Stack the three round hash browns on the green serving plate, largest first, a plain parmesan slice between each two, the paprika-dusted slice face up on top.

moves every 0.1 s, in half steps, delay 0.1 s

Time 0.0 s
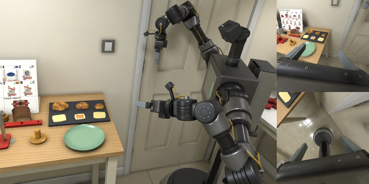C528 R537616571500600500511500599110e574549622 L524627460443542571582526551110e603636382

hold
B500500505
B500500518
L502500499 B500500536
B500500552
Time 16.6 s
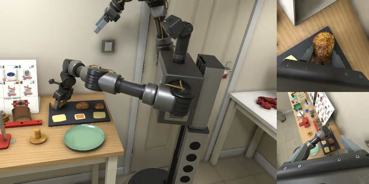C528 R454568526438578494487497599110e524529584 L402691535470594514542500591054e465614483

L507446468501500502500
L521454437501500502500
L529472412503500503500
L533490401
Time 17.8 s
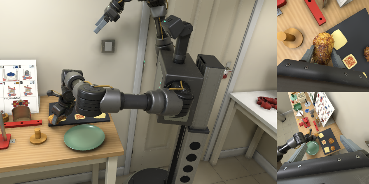C528 R454569525438579494487497599110e524529584 L417683486467593516542500591054e469608427

L531502405501500502500
L529502409
L524502426
L518502446500500500500
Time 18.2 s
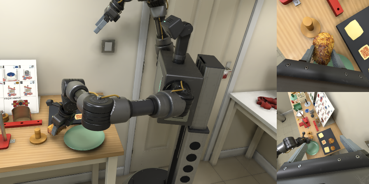C528 R454568525438579494487498599110e524530584 L423683468466592516542500591054e478609409

L508500472
hold
hold
hold
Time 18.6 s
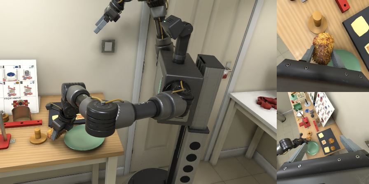C528 R454569526438579494487498599110e524530584 L424683462466592516542500591054e483609402

hold
L523500509
L548500520
L575500532
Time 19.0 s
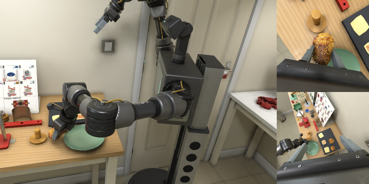C528 R454569525438579494487497599110e524530584 L427684463466593516542500591054e483609402

L593498538499500498500
L601500541497502497500e495480509
L594502539e490470519
L575516532e486476524
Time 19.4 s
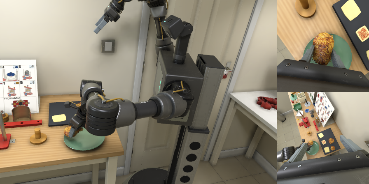C528 R454568525438579494487497599110e524530584 L444683470466593516543500590054e483608402

L549528522500500497500e487494519
L523540509
L508540501
L502530499
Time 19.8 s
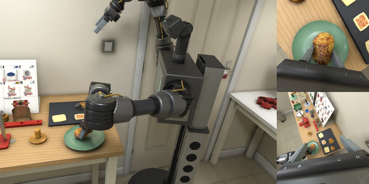C528 R454568526438578494487498599110e524529584 L453689474467593515543500590054e481606406

L500514500500500500540
L501504502500500500540
L501500502500500500540
L500498500500500500540
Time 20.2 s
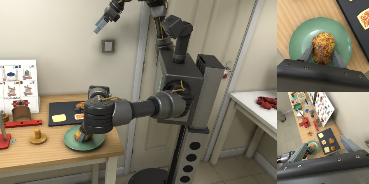C528 R454568526438579494487498599110e524529584 L453692474467593516543500590076e480609406

hold
hold
hold
hold
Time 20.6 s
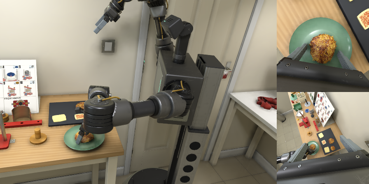C528 R454569525438579494487497599110e524529584 L453692474467593516543500590101e480609406

L501478502500508500500
L501454504499518498480
L505440519497528500500
L510444541497534500500
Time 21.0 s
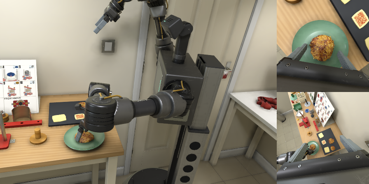C528 R454569525438579494487497599110e524529584 L453686474469593518549500587101e482607405

L514464571499538498500
L516486593497538497500e460484564
L518498607497538497500e450490585
L520500610499540498500e454490589
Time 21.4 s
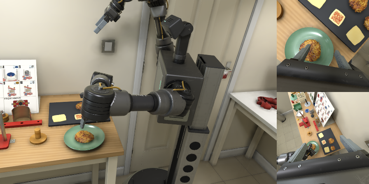C528 R454569525438579494487497599110e524529584 L457680492476594524572501569081e475600417

L521500607499540498500
L522500606499538498500
L522500603499538498500
L520500597499536498500
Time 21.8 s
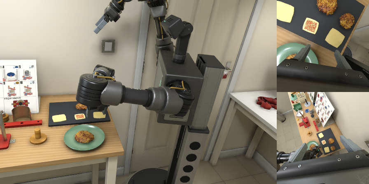C528 R454568525438579494487497599110e524529584 L461680510483595527586501550081e469600430

L515500578499528498500
L510500556502520499500
L506500529
L502500509500504500500
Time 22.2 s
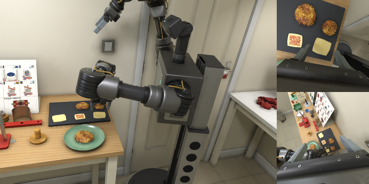C528 R454569526438579494487498599110e524529584 L463681525489595529594500534081e465601445

hold
hold
hold
L498520501501500502503
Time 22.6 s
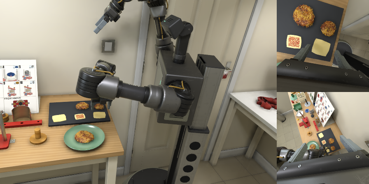C528 R454569526438579494487497599110e524529584 L464681525490595529594500533081e465601446

L497542500
L496554501502500499500e494538505
L496546501
L498532501
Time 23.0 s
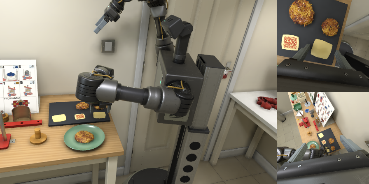C528 R454569525438579494487497599110e524529584 L463688525490595530594500533084e464606446

L500516500
L500506500
L500504500500500500460
L500504500500500500460
